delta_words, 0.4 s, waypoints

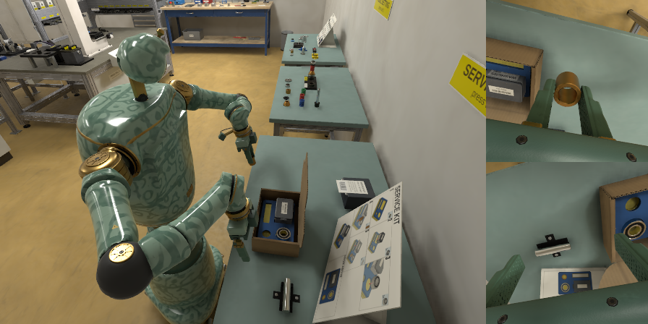R -5 662 465, 21 98 -4, 19 0 98, 110. L 11 665 864, 24 97 -5, 19 0 98, 29. Base. Camera 853, -2 62 78, 100 4 0

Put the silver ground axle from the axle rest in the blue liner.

R up 1 away 1 tipaway 0 L away 1 tipaway 0 close 29 B500490515
